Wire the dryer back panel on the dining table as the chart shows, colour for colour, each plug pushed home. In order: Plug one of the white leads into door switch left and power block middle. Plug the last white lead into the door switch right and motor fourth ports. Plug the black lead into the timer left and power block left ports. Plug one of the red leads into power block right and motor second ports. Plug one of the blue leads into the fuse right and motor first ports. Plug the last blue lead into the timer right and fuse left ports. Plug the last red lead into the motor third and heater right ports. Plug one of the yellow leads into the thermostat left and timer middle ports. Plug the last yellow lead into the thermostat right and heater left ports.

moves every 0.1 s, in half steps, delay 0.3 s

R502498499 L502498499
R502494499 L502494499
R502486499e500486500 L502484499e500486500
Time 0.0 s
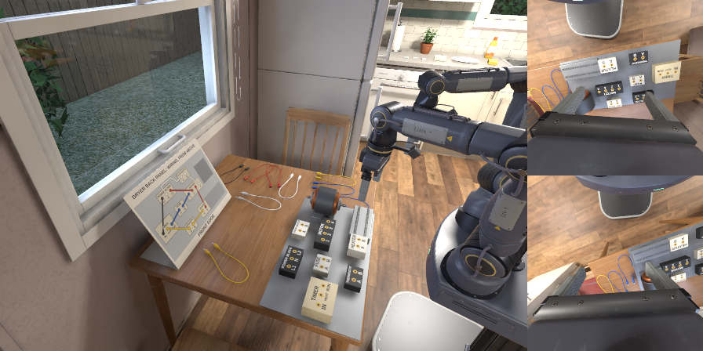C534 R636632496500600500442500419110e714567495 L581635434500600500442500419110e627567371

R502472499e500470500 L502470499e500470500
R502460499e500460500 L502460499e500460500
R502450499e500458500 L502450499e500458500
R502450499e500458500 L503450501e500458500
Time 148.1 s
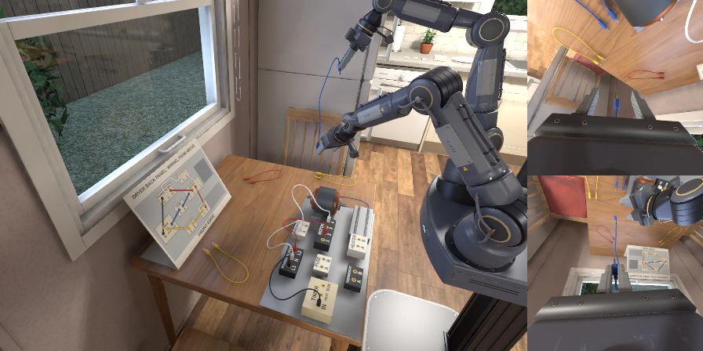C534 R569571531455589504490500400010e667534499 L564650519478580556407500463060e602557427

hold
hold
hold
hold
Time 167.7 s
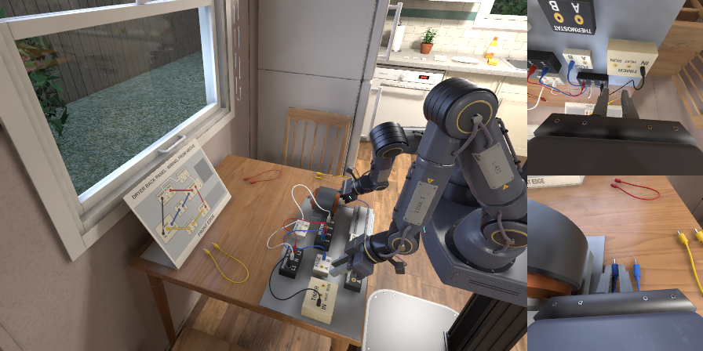C534 R571706514424560524529499596011e598607460 L552675392444580522465501406022e591550383

R501488502
R501474502
R502452499498500501500
R502432499494502502500
R499420498482508502500
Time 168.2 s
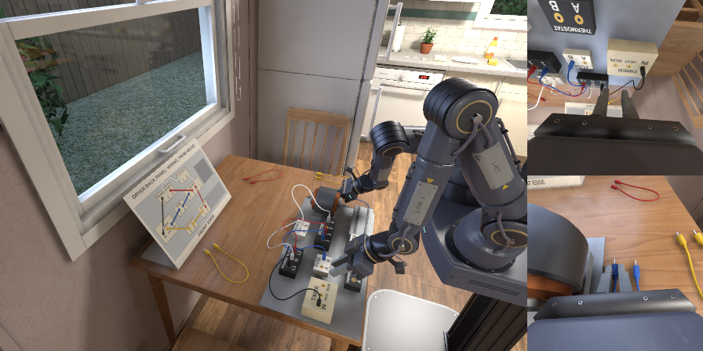C534 R571705514424560524529499596010e598606460 L552675392444580522465501406022e591550383

R499414498469514503500e531380549
R501416497459520502500e546368568
R501420497452524502500
R501422497451526501500
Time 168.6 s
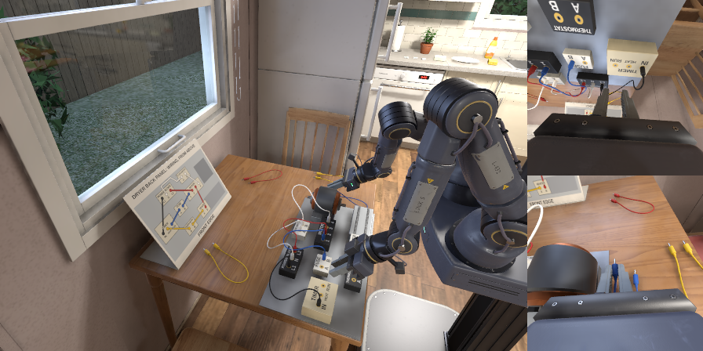C534 R571690513424562521533509594010e601591461 L552675392444580522465501406022e591550383

R501422497452530500500
R501422497454532498500
R501422497456534497500
R501420497459536495500
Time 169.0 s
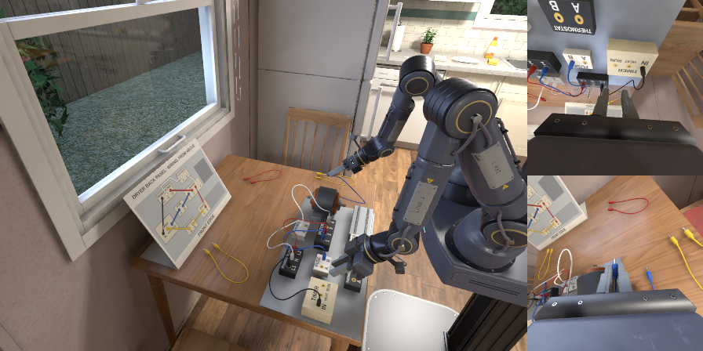C534 R571672513427567512550540577010e614562477 L552675392444580522465501406022e590550383

R499422498459536495500
R498420497459538495500
R498420497462540496500 L501496502
R498420497462540496500 L502484506500502500500
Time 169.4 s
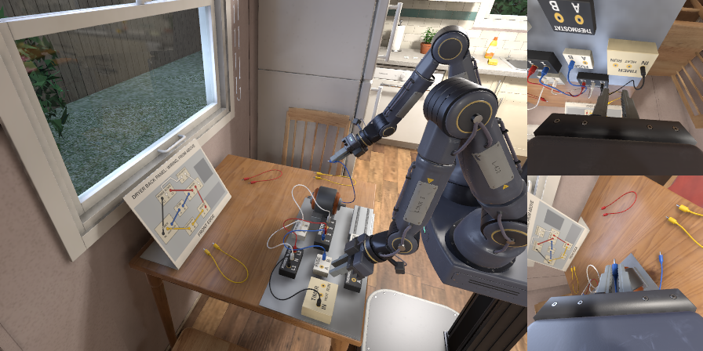C534 R571655512431572508568559544010e637543490 L552675392444580522465501406022e590550383

R498420497462542496500 L502466511500506500538
R498422497465542496500 L504438521500510500500
R493422493465542496500 L504414533499514498500
R493424493466542495500 L505410544499516498500
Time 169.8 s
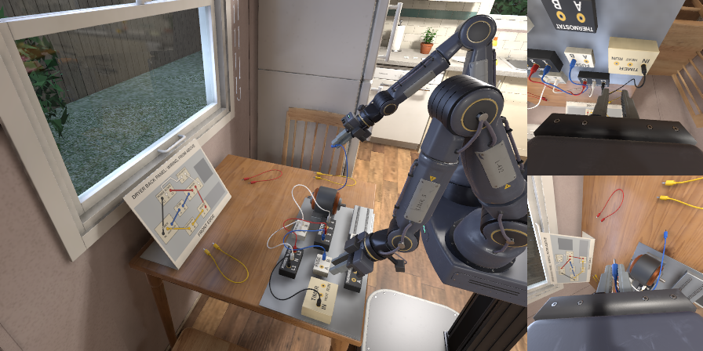C534 R570637512436577506577564503010e661537503 L552673393444580522463501407022e592549382

R491422494466544495500 L504412559497518499500
R490422492469544496500 L503428576499520498500
R487424491469544496500 L505448589500518500500
R486426492469544496500 L505470597500518500500
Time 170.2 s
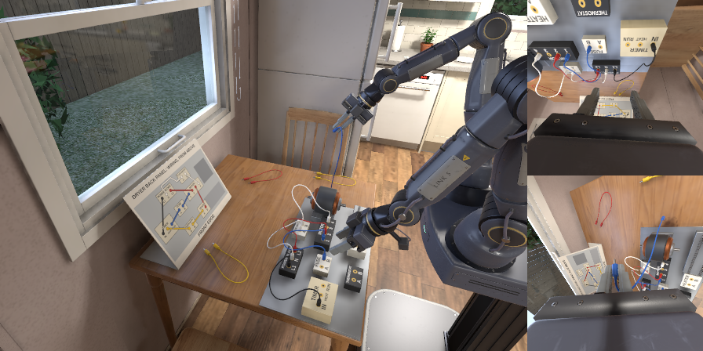C534 R568620510441580506573556461010e671535505 L552655401448581528454500411060e611538373

R486424492469546496500 L506482610500518500500
R485422491470546498500 L506492610500518500500
R484424489472546497500e481496481 L506496610500518500500
R484424489471546495500 L506498610502518499500
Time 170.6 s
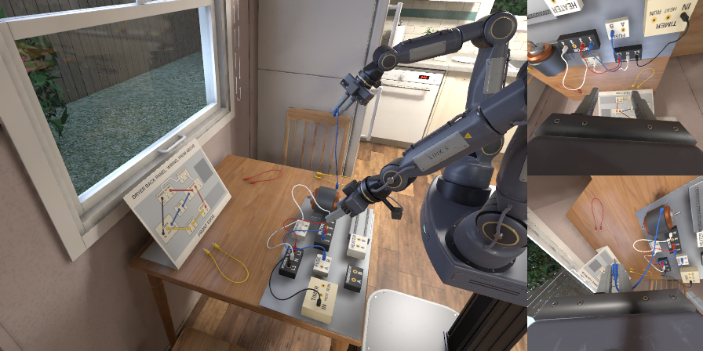C534 R565603509445584505555540427010e673535503 L553645422453581534441500419060e619535373

R483422487471546495500 L506498610503518501500
R483426487473546496500 L505498608501520502500
R484430489475544497500 L506498610501520502500
R487442491479534497500 L505502608503518501500
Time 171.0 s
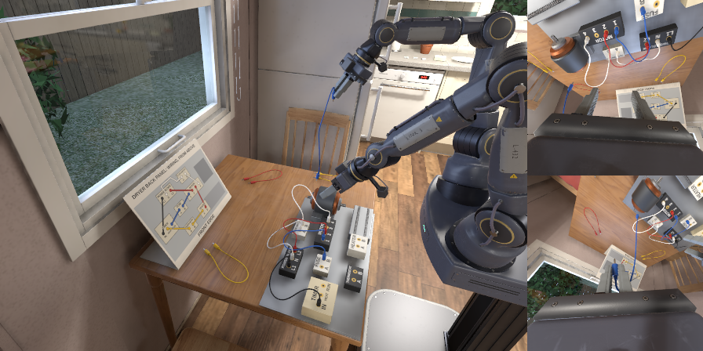C534 R561586506450587504525519405010e670534500 L553645447458581540431500428060e614536386

R493460493486522497500 L505504608503518501500
R497482495493512500500 L504512604501518502500
L505518597502518503500
R502498499 L506520577504514502500
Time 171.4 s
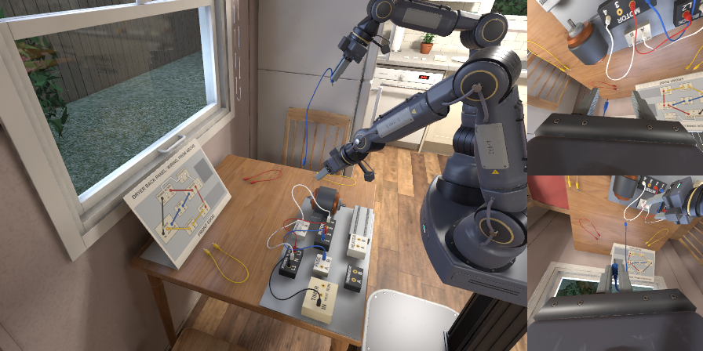C534 R558573505454589503497502400010e662534496 L554645471464581546421500438060e608540398

L504516547503508501500
L501508521
L500502504501502502500
hold
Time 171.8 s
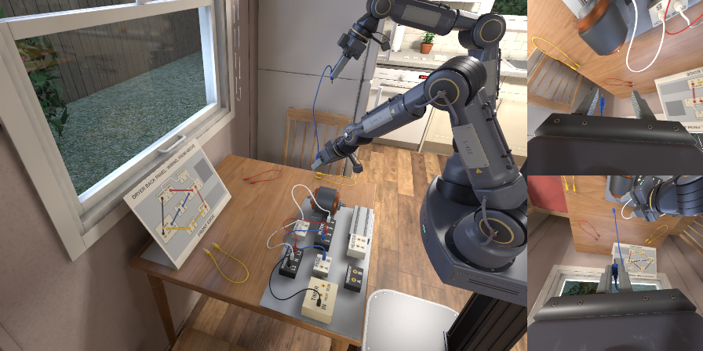C534 R557571504454589503494500400010e661535496 L555649490468580551415500448060e602547410

hold
hold
hold
L501498494
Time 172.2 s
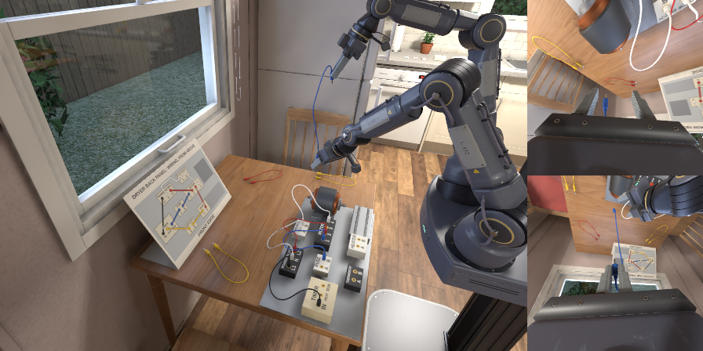C534 R557571504454589503494500400010e661535496 L555650492469580552414499449060e601549412

hold
hold
hold
hold
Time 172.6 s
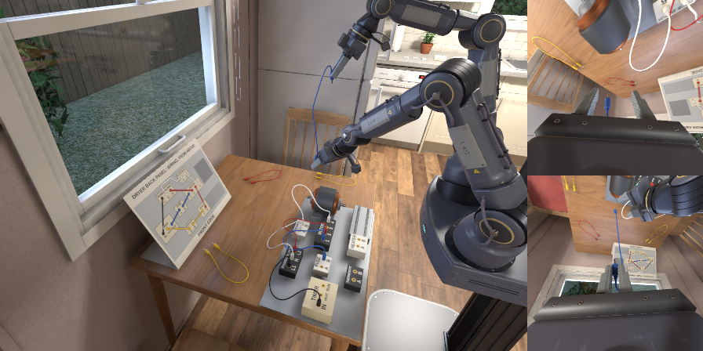C534 R557571504454589503494500400010e661535496 L554650492469580552414499449060e601549412

hold
hold
hold
hold
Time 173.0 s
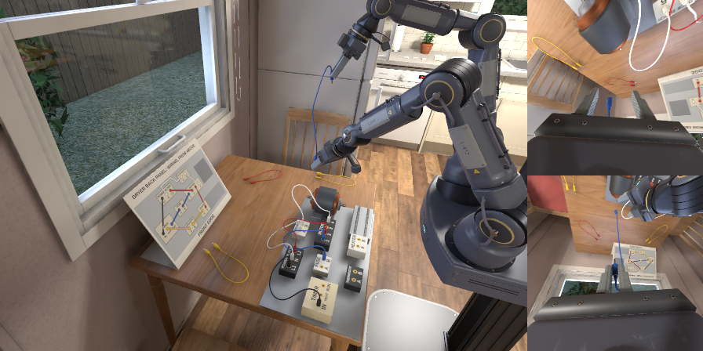C534 R557571504454589503494500400010e661535496 L554650492469580552414499449060e601549412

hold
hold
hold
hold
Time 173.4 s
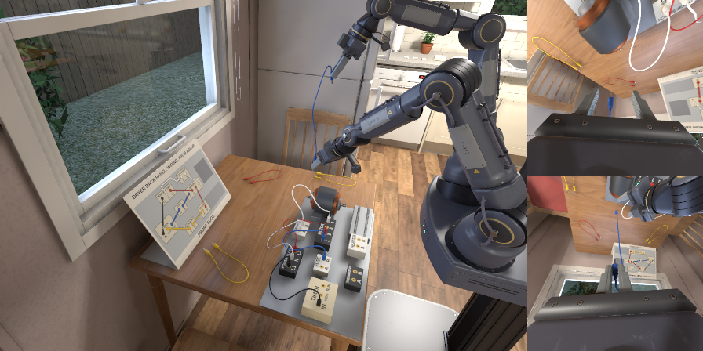C534 R557571504454589503494500400010e661535496 L554650492469580552414499449060e601549412

hold
hold
L500498507504500502468
L497498514509500506500
L494498520509500506500
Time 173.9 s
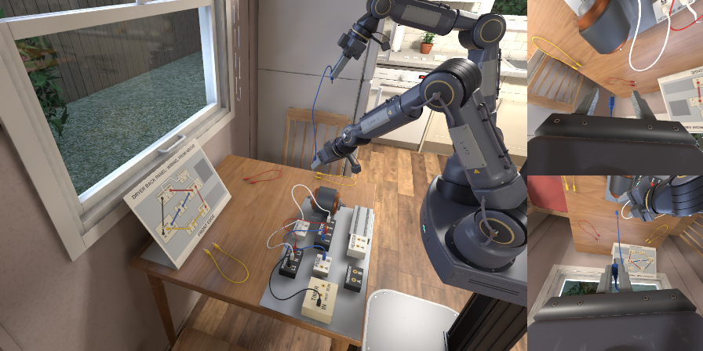C534 R557571504454589503494500400010e661535496 L554650492469580552414499449060e601549412

L491498527509500506500
L487498527
L488496522
L492496517
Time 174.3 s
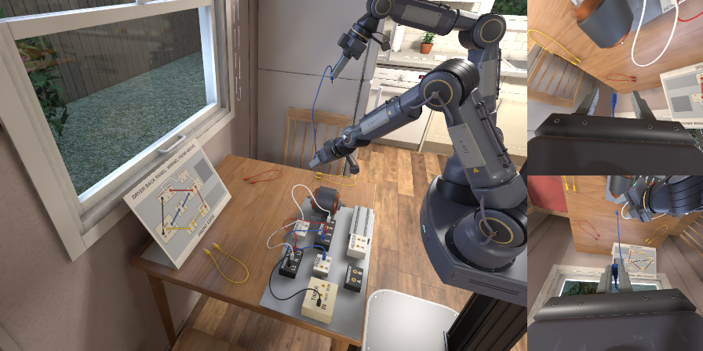C534 R557571504454589503494500400010e661535496 L553650496466576556414499449052e601550415

L495496510
L498498504
L500498500
hold
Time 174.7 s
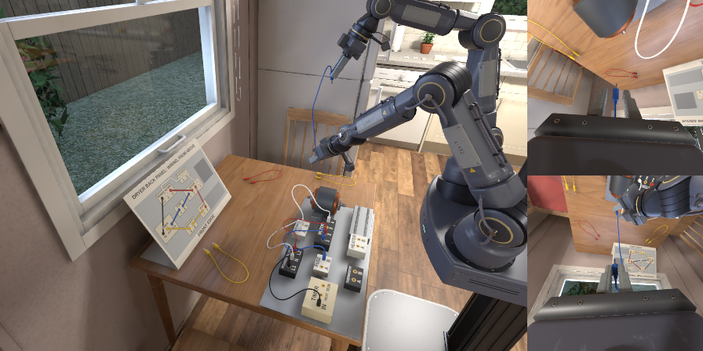C534 R557571504454589503494500400010e661535496 L551650501465574557414499449028e600552418

L501498497500500500472
hold
hold
hold
hold
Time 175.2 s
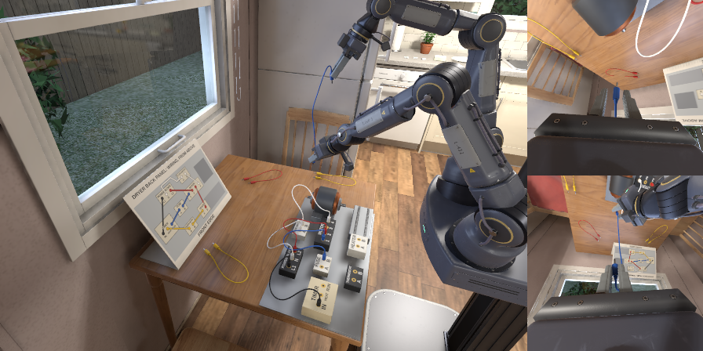C534 R557571504454589503494500400010e661535496 L550650501465574557414499449028e600552418

hold
hold
hold
R498516489500498500500 L501496494
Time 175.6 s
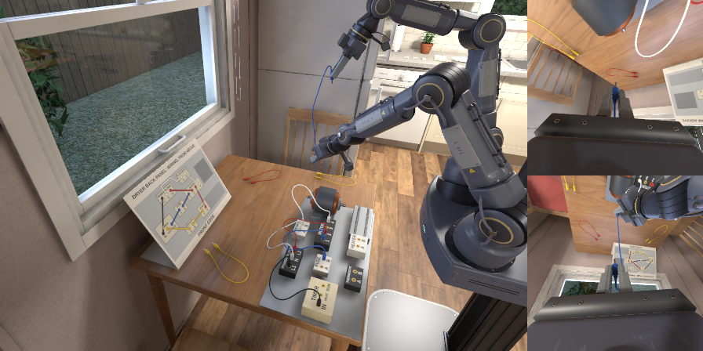C534 R557571504454589503494500400010e661535496 L550650501465574557414499449011e600552418

R496536479500494500500 L502492485500498500500
R490560466498490501500 L501482464499492498500
R488578455498486504500 L500470441499488498500
R488588451499484503500 L501468419498486497500
R487590449499484503500 L498470407496486498500
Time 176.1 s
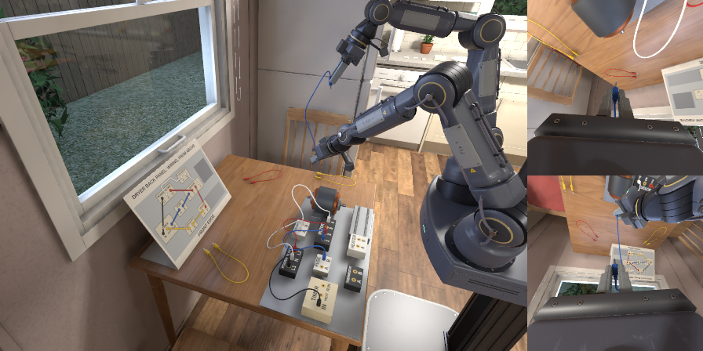C534 R556577502454589501497500400010e661535496 L550649499464575556415499448011e600552417

R487588446498486504500 L497480402496484498500
R489586445498486504500 L499488401498484497500
R492584443498484504500 L499492401498484497500
R495580439499484506500 L498496400498484497500
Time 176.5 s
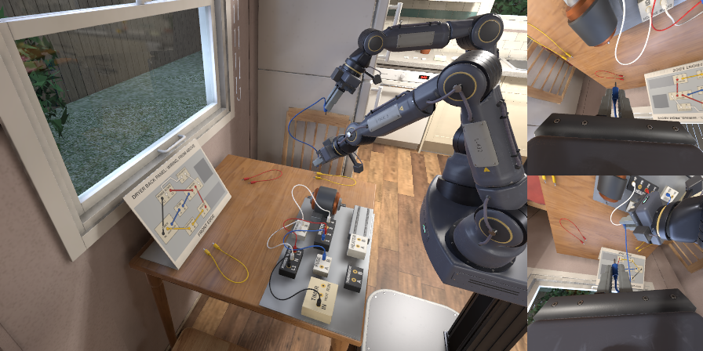C534 R553597491453588495509499400010e659535496 L549642481460576551421499439011e606544407

R499580435499486506500 L498498400498482497500
R501574431499486503500 L497500402497482499500
R502574428499486503500 L499500401497484499500
R505572426499486506500 L499500401499484498500
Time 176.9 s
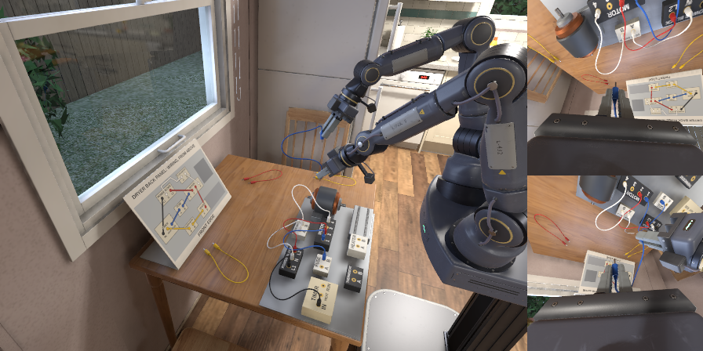C534 R551616478451586488520498402010e653537494 L549641458456578545429501429011e611538395

R507570425499484506500 L498500400499482498500
R508568424499484506500 L499498401497482499500
R510566423499486506500 L499498401497484499500
R510564423499486506500 L499502401499484498500
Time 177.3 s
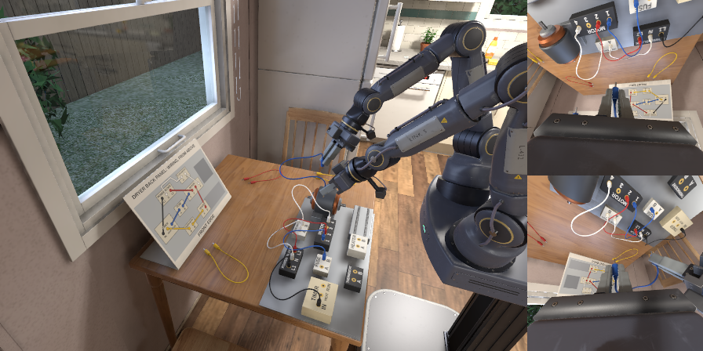C534 R551633462450585482530498405010e645539490 L548641436452579538439501421011e616535384

R510566418499486506500 L499508401499482498500
R509564421499486506500 L499516406499482498500
R511564424499486506500 L498534418498484501500
R512560426497486507500 L499554432498484501500
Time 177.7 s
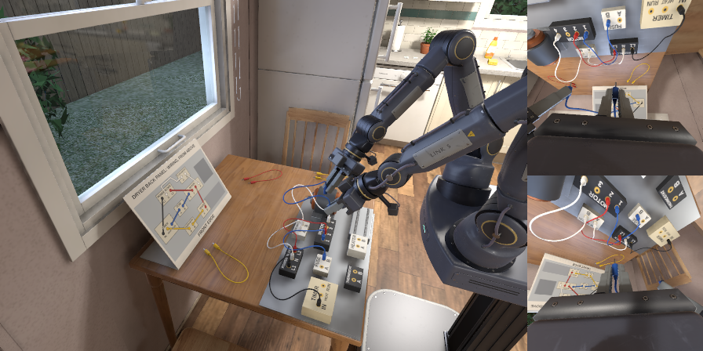C534 R553648445449583476541499409010e635543482 L548642414448580531450501414011e621535372

R508546442499490506500 L499572451498486501500e432518546
R506532461499492503500 L500586469500488500500e407530566
R504514483 L501590487500492500500
L502594496
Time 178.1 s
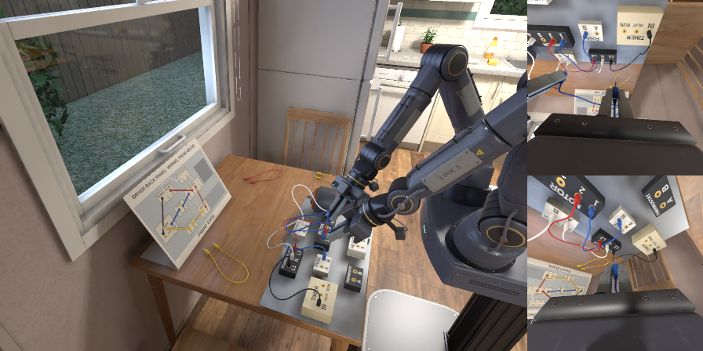C534 R554662428448580470550500414010e626551470 L548651397445580524461500408011e618536368

L504594500
L503590501
L503574501
R503498501 L504558502
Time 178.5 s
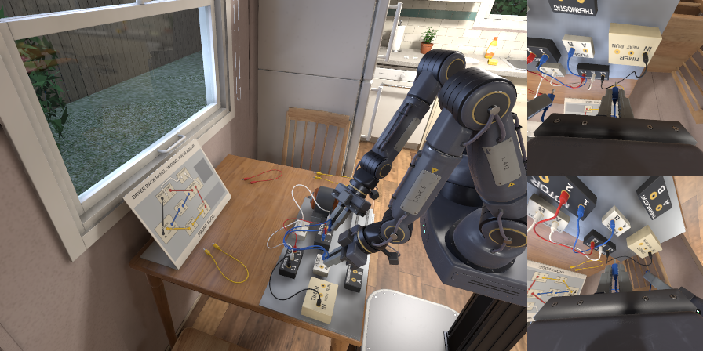C534 R555665424449580469552500415010e623554466 L547672394444580521465500406011e596546383

L503534501
R503498501 L503514501
L503504501
hold
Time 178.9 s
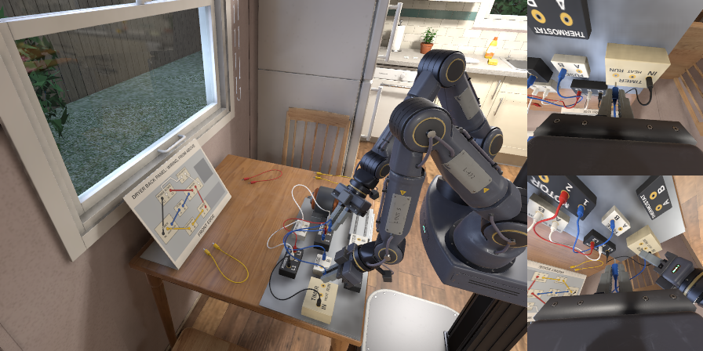C534 R555665424449580469552500415010e623553465 L547688394444580521465500406011e579562391

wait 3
R503498501 L502498503
L503498505
hold
hold
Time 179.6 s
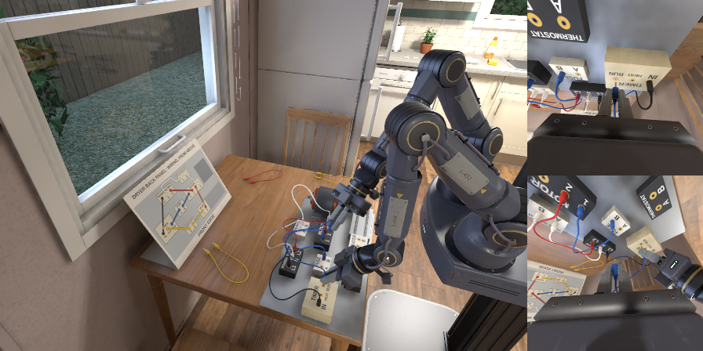C534 R555665424449580469552500415010e623553465 L547689394444580521465500406011e578564391

L503498501
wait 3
L503502498
L503506498
L503510501
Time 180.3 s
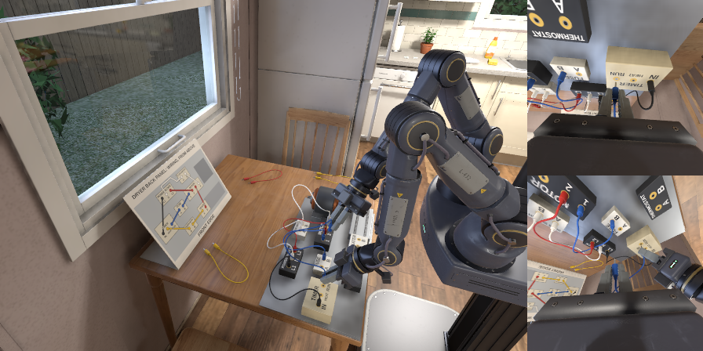C534 R555665424449580469552500415010e623553465 L548689395444580521465500406011e578564392

L503514501
L504516500
L504520500
L504522500
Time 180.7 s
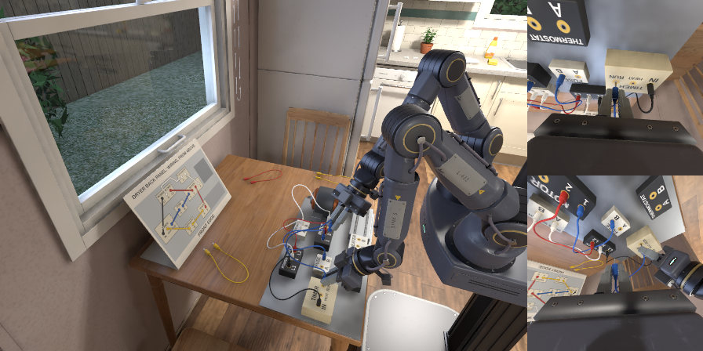C534 R555665424449580469552500415010e623553465 L548691394444580521465500406011e576566392

L504520500
L504518500
hold
hold
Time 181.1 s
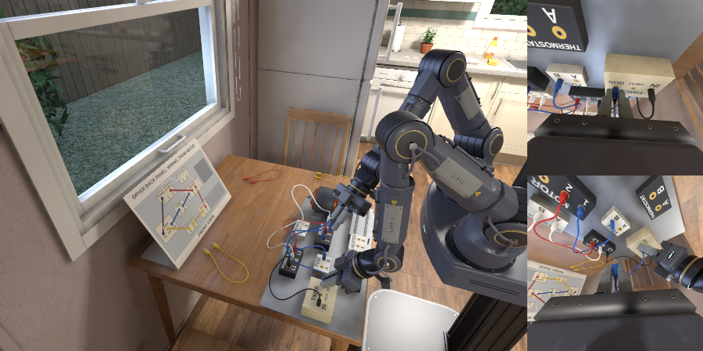C534 R555665424449580469552500415010e623553465 L548694394442579521465500406011e574570392

L504504500
L504498500498500497511
L504496500
hold
hold
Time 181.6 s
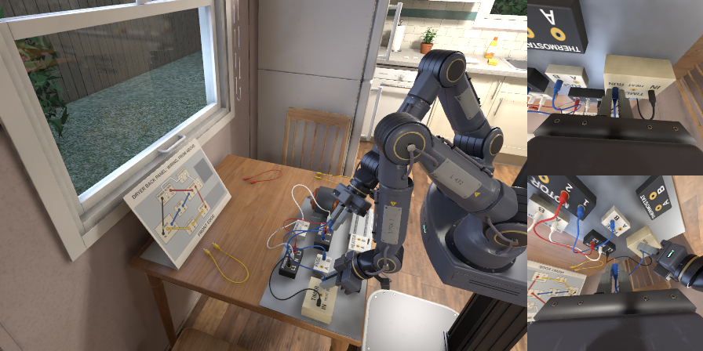C534 R555665424449580469552500415010e623554465 L548694394443579521465500406011e573571393

hold
hold
hold
hold
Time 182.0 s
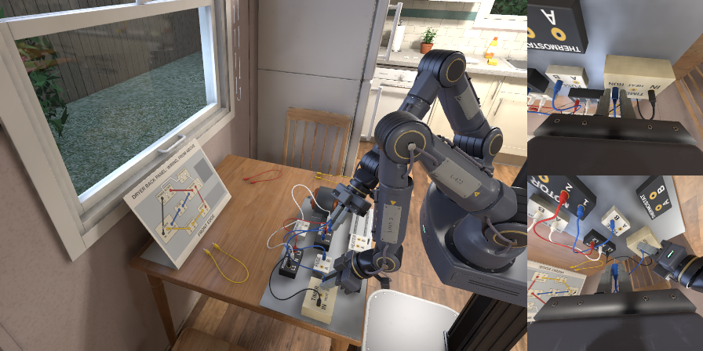C534 R555665424449580469552500415010e623553465 L548694394443580521465500406022e574570393

R501498497500502500500 L509486499
R499502491500506500500 L520472494e517474496
R494512475500520500500 L536458486e526462488
R490528461502534499500 L550450482e531454478
R488548463503542501500 L556452469e531458466
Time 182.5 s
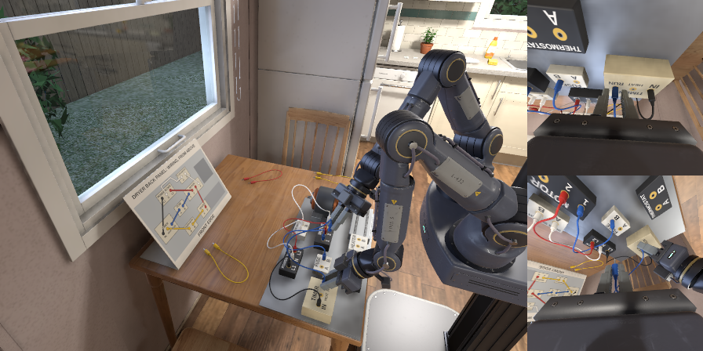C534 R555665424449580469552500414010e623553465 L548693394444580521465500406022e575569392

R492568477502546503500 L548462460
R495578492500542504500 L510470444
R497582499499534506500 L471476428
R499570503499520503500 L449480416502500499500
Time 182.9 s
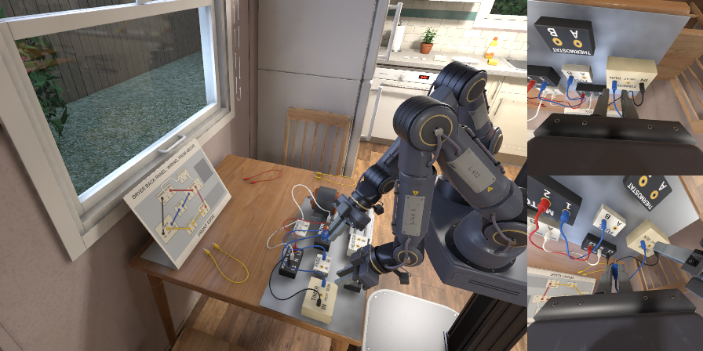C534 R552673416443581484528501404010e629564433 L560682388444580521465500406022e583558385

R502552503 L444480415e527486435
R504532502500502500500 L452482429e518492458
R504518502 L467486452e511498472
L484492475e505500485
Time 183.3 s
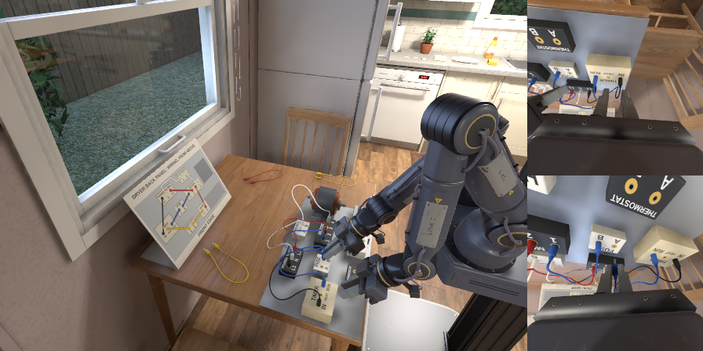C534 R551690416439579497507501400010e631580418 L553677372444580522465501406022e589553369

Le500502496
L501498502
hold
hold
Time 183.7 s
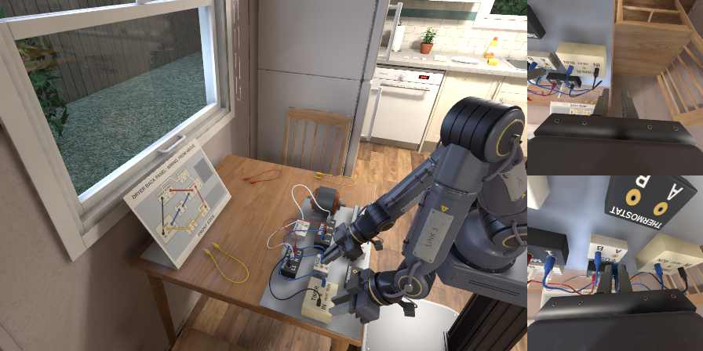C534 R551693416439579497506501400010e630582418 L547675363444580522465501406022e591552365

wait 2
R503500501
R504504500
R504508500
R503512501
R503516501
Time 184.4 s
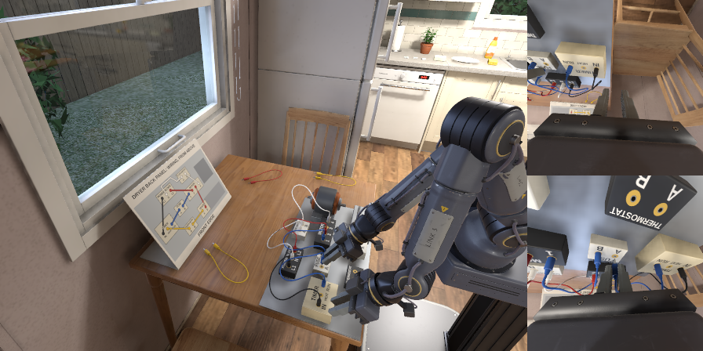C534 R551694416439579497506501400010e630582418 L546675363444580522465501406022e591552365

R504518502
R506522501
R506522501
R506522501
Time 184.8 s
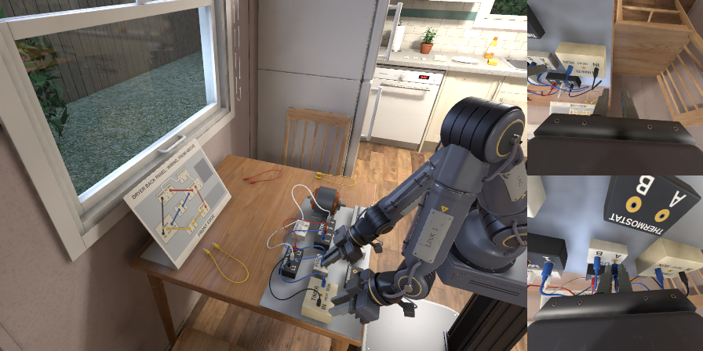C534 R551697416438579497506501400010e630585416 L547675363444580522465501406022e591552365

hold
hold
R504506502
R503500501500500496511
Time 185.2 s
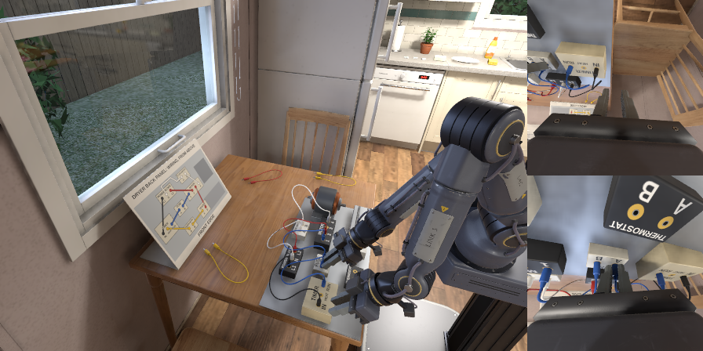C534 R551698416438578497506501400010e630586416 L547675363444580522465501406022e591552365

R503498501
hold
hold
hold
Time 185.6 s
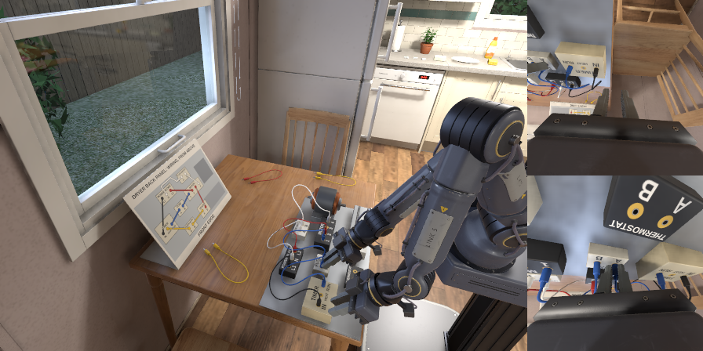C534 R551698416439579497506501400010e629586416 L546676363444580522465501406022e591552365

hold
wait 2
Re508506490
hold
hold
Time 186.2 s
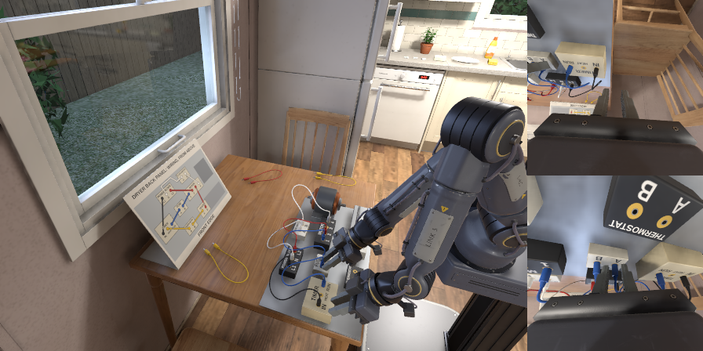C534 R552698415439579497506501400021e629585417 L546675363444580522465501406022e591552365

R509488504e513496491 L503466501
R519474504e522482490 L503438501
R537460502e532464494 L504454500498498501500
R552452503e543452496 L501484502
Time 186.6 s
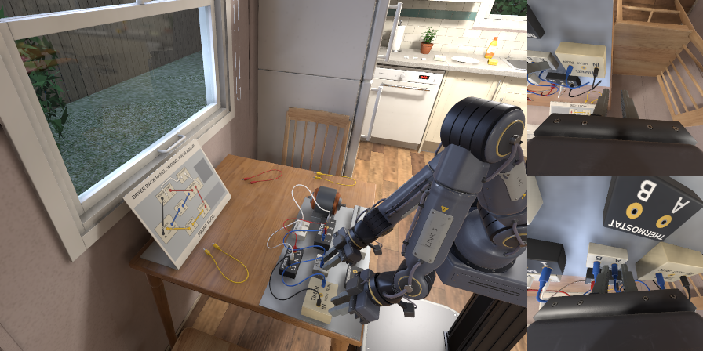C534 R552698415439579497506501400021e630586415 L546675363444580522465501406022e591552365

R562448504e554446496
R563444502e558444498
R549428502e555436512
R528412503e549428528
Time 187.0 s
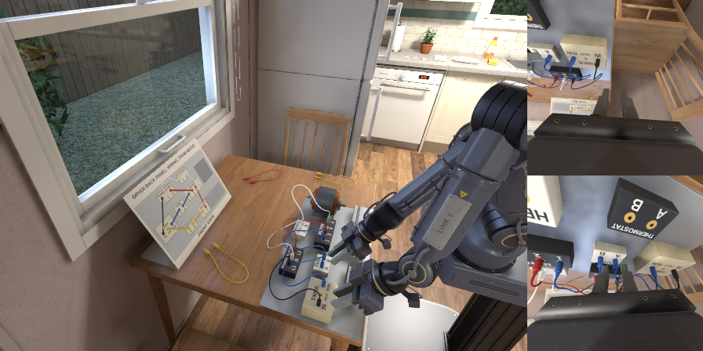C534 R561689416439579496506500400021e641576414 L546667363443580521466500406022e601545364

R513398501
R504390500
R501392502
R501398502e543448546
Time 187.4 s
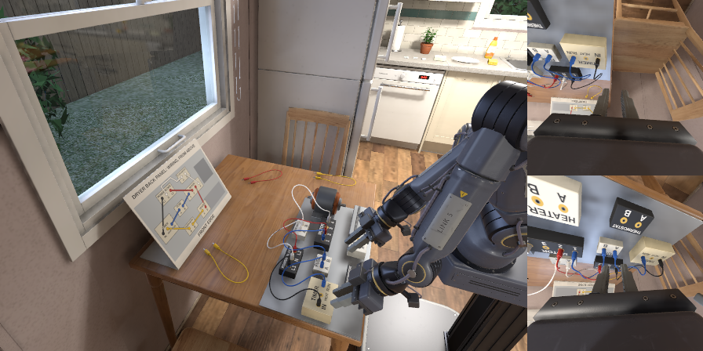C534 R569675417439579496506500400021e650564417 L546667363443580521466500406022e601545364

R501418502e538464533
R503444501e522476527
R501472502e510488515 L503498501
R501490502e502498503
